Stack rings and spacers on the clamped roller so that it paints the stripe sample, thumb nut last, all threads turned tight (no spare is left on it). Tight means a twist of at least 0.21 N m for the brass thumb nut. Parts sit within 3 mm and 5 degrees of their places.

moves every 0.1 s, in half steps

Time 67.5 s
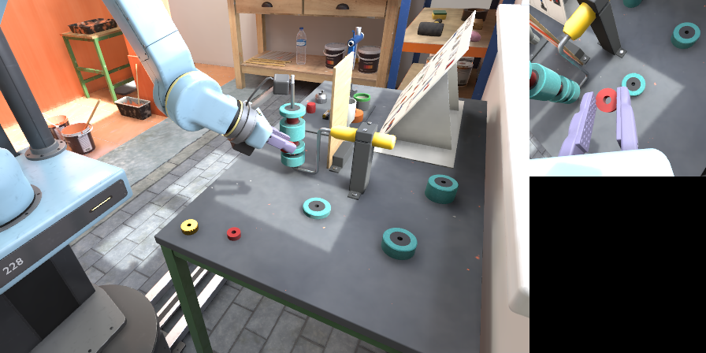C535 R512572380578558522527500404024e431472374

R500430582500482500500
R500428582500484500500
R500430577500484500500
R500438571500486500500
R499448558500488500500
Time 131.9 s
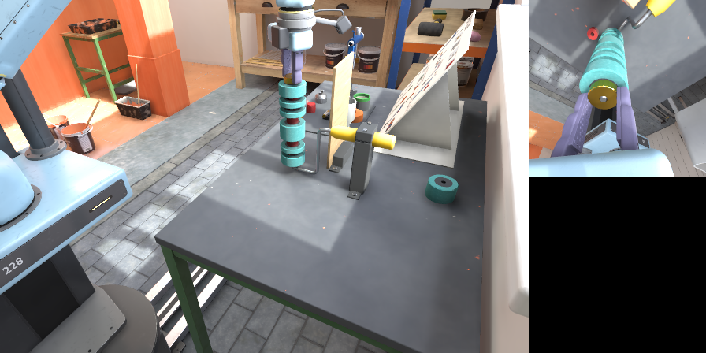C535 R515555410500600501539501408030e436487409

R497502499498522501500
hold
hold
R501498497
R502498495
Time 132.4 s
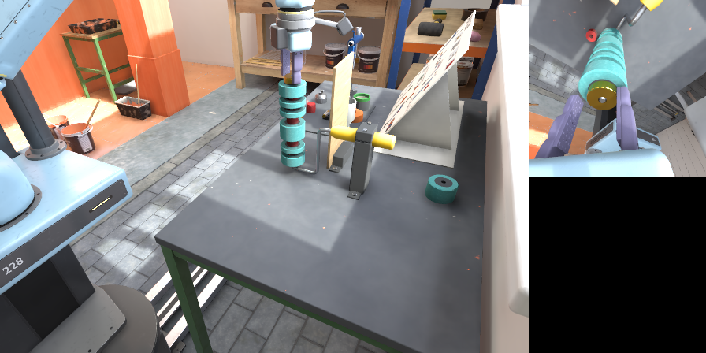C535 R515555410499600500534500406042e435488410

R502500495500492500500
R504500499502474499500
R508500503502448499500
R512500508500418500500
R513500512500400500500
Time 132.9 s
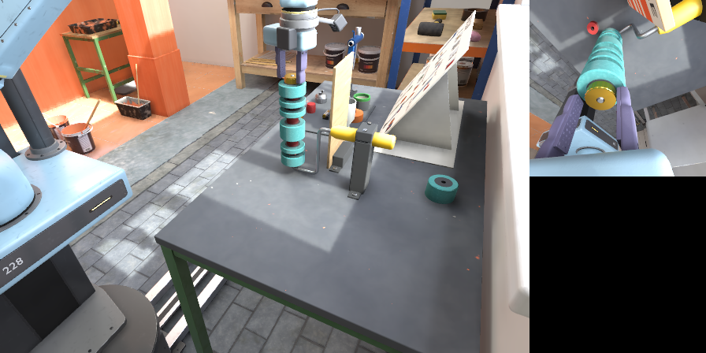C535 R517555410500600500575500433042e437487406

R510500515500392500500
R507500517500390500500
R503500518500392500500
R500500517501392502500
R496500517501392502500
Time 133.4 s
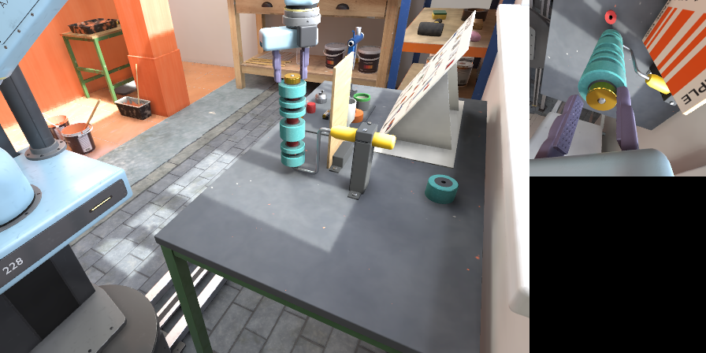C535 R518555415500600500595500531042e440487400

R493500516500392500500
R488500513500392500500
R487500511500392500500
R484500508500390500500
R483500507500392500500
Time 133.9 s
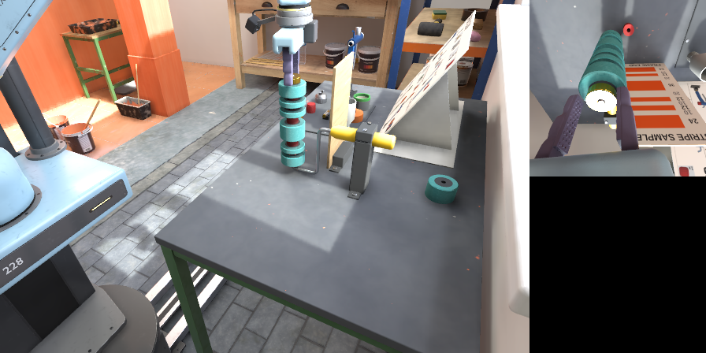C535 R514555418500600500521500598042e440484394

R482500503500390500500
R482500498501392502500
R483500494501392502500
R486500491500390500500
R487500488502392499500
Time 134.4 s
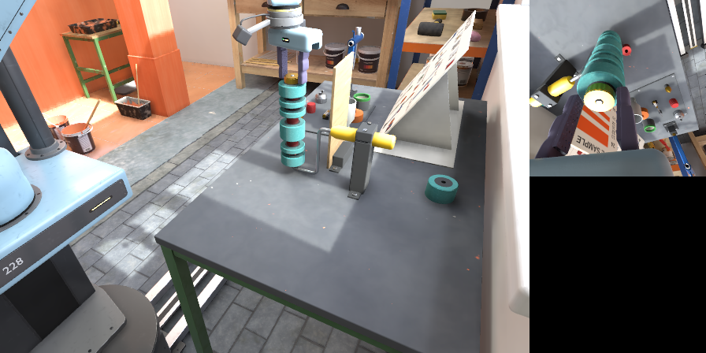C535 R510555417500600500426500567042e439481386

R490498485502392499500
R493500483500394500500
R496500484500396500500
R500500485500396500500
R504500483500396500500
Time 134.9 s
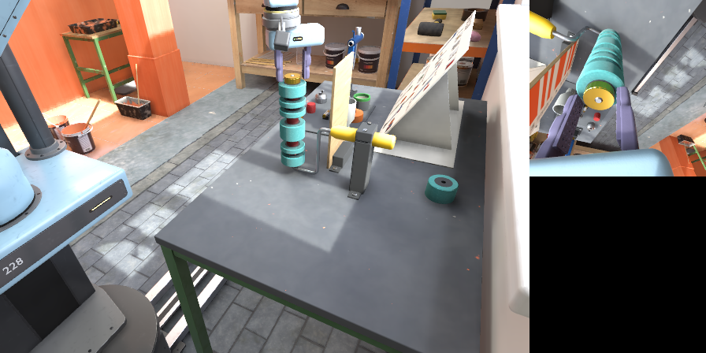C535 R509555412500600500404500472042e440480377

R507500484500400500500
R508500486502404499500
R510500492502422499500
R509500496500444500500
R506500500500468500500
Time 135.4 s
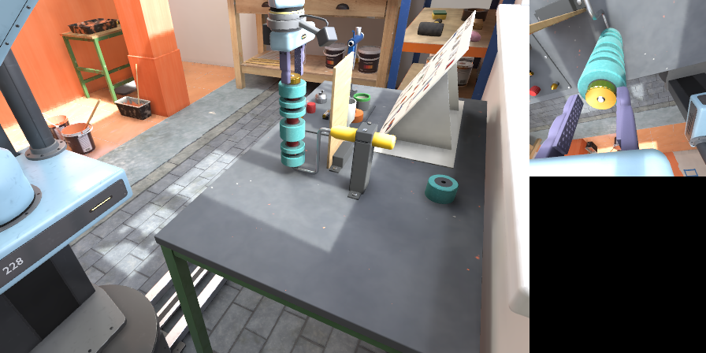C535 R511555410500600500447500415042e443482371

hold
hold
hold
R500500500500500500460
R500500500500500500460
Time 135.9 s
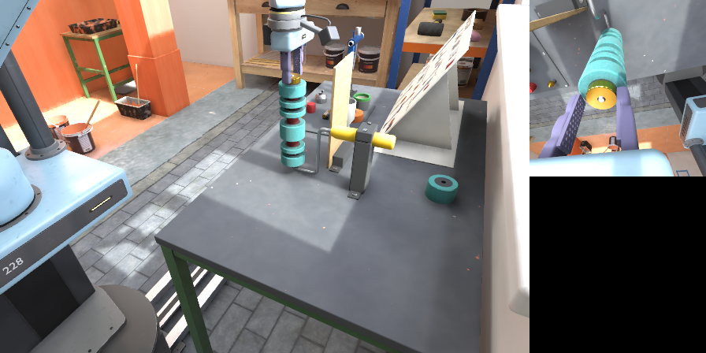C535 R511555410500600500448500414034e443483370

R500500500500500500461
hold
hold
hold
R498500501498510501500
